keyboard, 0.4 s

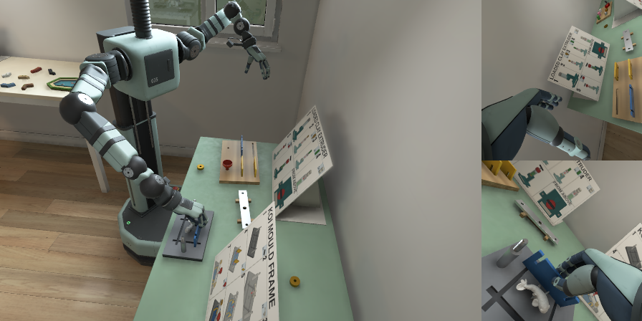R -99 734 629, 15 99 0, 99 -15 -6, 2, tips 12 36 103, 18 51 106, 4 51 105, -9 34 56. L 91 462 1252, 0 100 0, -81 0 58, 81, tips 13 10 103, 18 -89 104, 3 -89 105, -11 -90 102. Base. Camera 792, 3 60 80, 100 -6 0

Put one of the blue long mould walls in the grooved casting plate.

R> a1 f2 w1 k2 x2
